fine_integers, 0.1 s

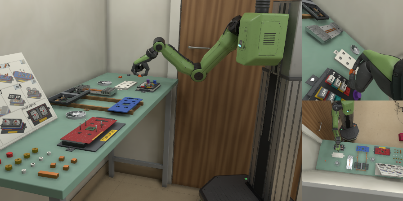R 577 -339 68, -3 -12 -99, 90 -44 3, 5, tips 18 32 107, 18 60 108, 7 45 63, -10 43 56. Base. Camera 803 1453 454, -16 -95 -28, -99 15 3
57746,-33934,6801,25929,16064,-1307,548,1776,3188,10672,1805,6015,10786,673,4459,6284,-1000,4255,5579,0,0,0

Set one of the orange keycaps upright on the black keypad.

54457,-35179,4790,26326,15219,-1549,0,1804,3663,10370,1906,5346,10455,675,4463,6279,-998,4259,5572,-2,0,3
